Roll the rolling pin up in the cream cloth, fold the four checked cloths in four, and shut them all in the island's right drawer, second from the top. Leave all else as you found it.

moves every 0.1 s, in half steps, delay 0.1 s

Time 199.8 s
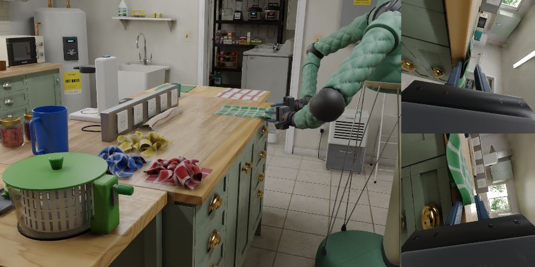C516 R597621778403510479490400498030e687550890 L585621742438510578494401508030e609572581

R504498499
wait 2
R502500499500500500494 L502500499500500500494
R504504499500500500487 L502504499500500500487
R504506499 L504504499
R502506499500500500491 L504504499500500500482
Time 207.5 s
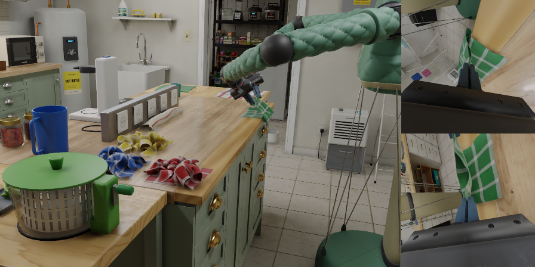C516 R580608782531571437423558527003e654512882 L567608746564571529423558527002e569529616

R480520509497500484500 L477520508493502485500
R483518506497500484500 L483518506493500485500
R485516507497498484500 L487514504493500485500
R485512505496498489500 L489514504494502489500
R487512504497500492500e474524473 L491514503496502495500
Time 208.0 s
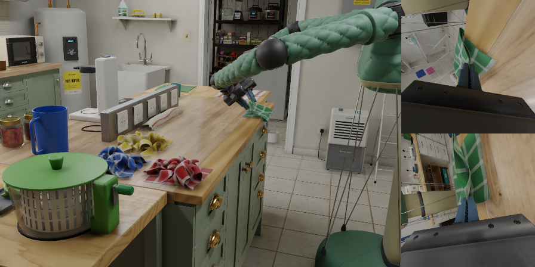C516 R574613784542564435432569524003e648519877 L562613748573563524432569524002e568534625

R489512504e475518475 L491512503499500496500
R489510504499500496500 L492510503499500496500
R489508504499500496500 L492508503498500494500
R491508503499500496500 L494508502
R492506503499500496500 L497508503499500496500
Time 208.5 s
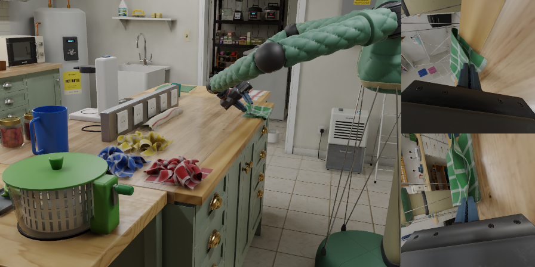C516 R571617785545561434435572523003e645521874 L559617749576561523435573523002e568537629

R496506501499500496500 L498506501499500496500
L502502499
R502498499499500498500
hold
hold
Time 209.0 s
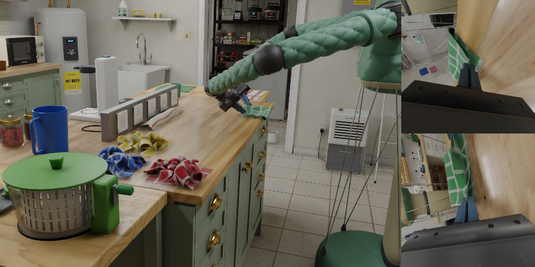C516 R570618786546559434437574522003e644523873 L558619749577559522437574523002e568538630

hold
hold
hold
L502498499
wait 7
R504498501 L503498497
R507500502 L504500492
R510500503 L505500490
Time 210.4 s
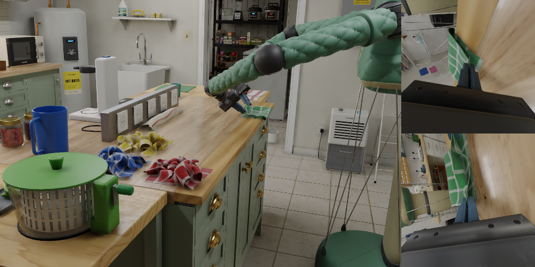C516 R570618786546559434437574522003e644523873 L558619749577559523437574523002e568538629

R509500501 L506500492
R507498502 L504500494
R504498501 L503498497
hold
L501496497497500499500
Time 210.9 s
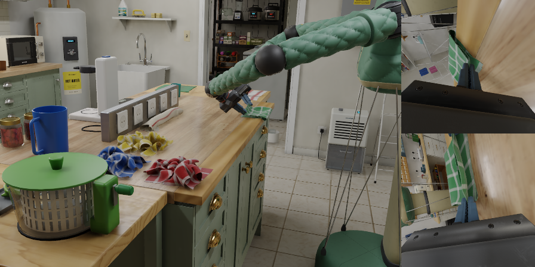C516 R571619786546559433437574522003e645523873 L559619747577559523437574523002e568538628

Le497504522
L502498499500500500500
hold
hold
R503494501500500500506 L501494497500500500510
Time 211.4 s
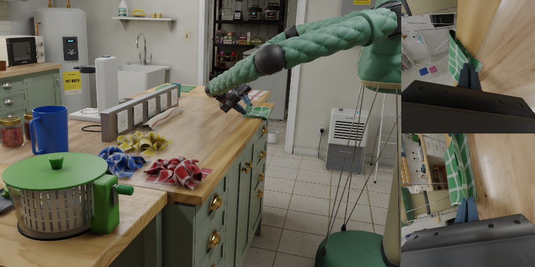C516 R571619786546559433437574522003e645523873 L559619747577559523437574522002e568538629

R503492501500500500513 L501492497500500500513
R502490499 L502490499
R502490499502500499511 L502490499
R501490502 L499490498
R497490505 L495490497500500500504
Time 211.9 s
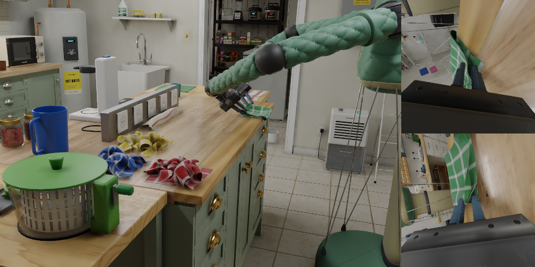C516 R571617786546559434437575522018e645523874 L559618747577559523437574522015e568537628

R493490511 L489490498
R490488514500500500504e484504484 L484488497
R489486517e482504483 L480486496
R487484517e484504484 L477484495500500500504
R484480520e484504484 L477478493
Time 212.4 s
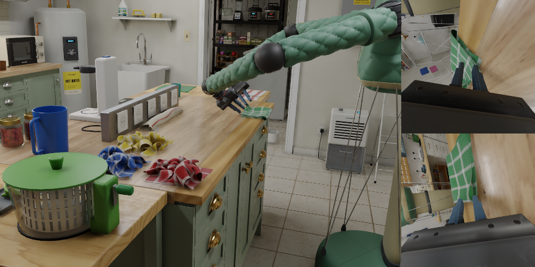C516 R568615790546559434437575523022e645521873 L554616746578559523437574522023e568536629

R482472523501500502503e485500486 L474470492
R482462527e486496490 L470462491
R482460527500500500500e485496488 L468460492e489486525
R489472518e485502486 L481474494
L492486496
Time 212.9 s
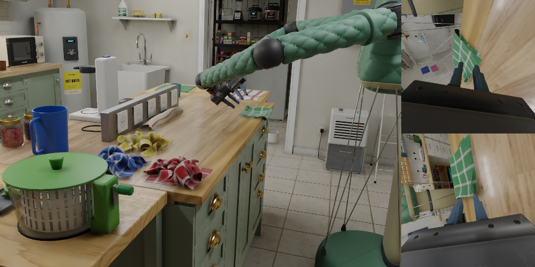C516 R563607796546559434437574523025e645517874 L546608744578559523437574522023e566532629

hold
hold
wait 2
L504496501
hold
hold
